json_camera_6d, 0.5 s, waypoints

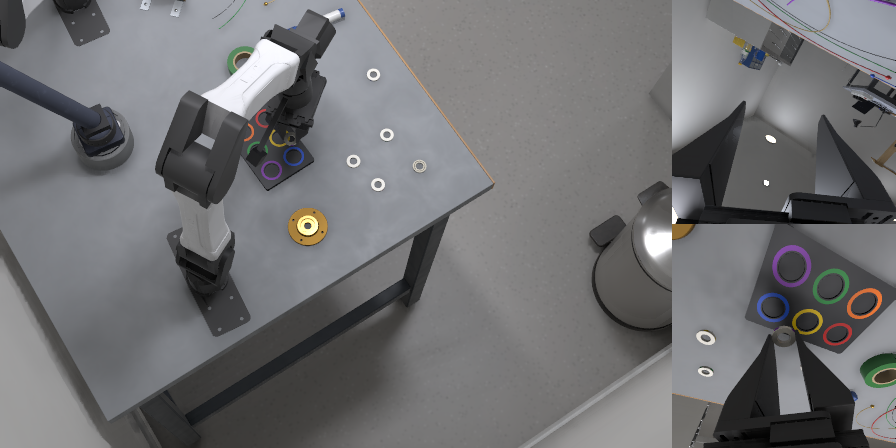R -77 -148 1660, 3 27 96, -95 -30 12, 23. L -299 -567 1742, 96 -8 27, -23 -78 58, 75. Camera 1574, 1 -33 -95
{"right": {"position": [-0.077, -0.148, 1.660], "rotation": [-0.319, 0.916, -0.241, -0.947, -0.299, 0.116], "gripper": 0.023}, "left": {"position": [-0.299, -0.567, 1.742], "rotation": [-0.168, 0.620, 0.767, -0.228, -0.781, 0.581], "gripper": 0.075}}

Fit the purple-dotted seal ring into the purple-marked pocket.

{"right": {"position": [-0.110, -0.104, 1.655], "rotation": [-0.376, 0.895, -0.239, -0.926, -0.353, 0.136], "gripper": 0.022}, "left": {"position": [-0.299, -0.567, 1.742], "rotation": [-0.168, 0.620, 0.767, -0.228, -0.781, 0.581], "gripper": 0.075}}
